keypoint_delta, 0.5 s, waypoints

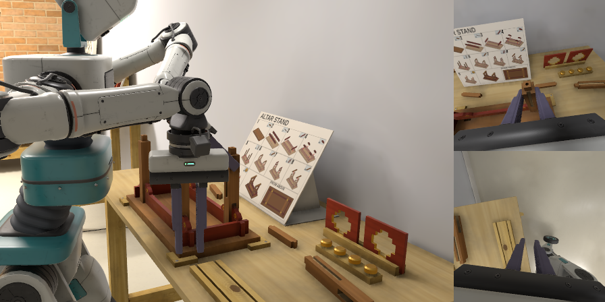R -62 337 734, 0 100 0, -99 0 -15, 25. L 11 293 1130, 63 71 32, 45 0 -89, 30. Base. Camera 494, 0 22 97, 100 -1 0

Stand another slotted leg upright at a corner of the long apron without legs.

R500500500501500500501500500 L501502500486500526513501473 B500500500
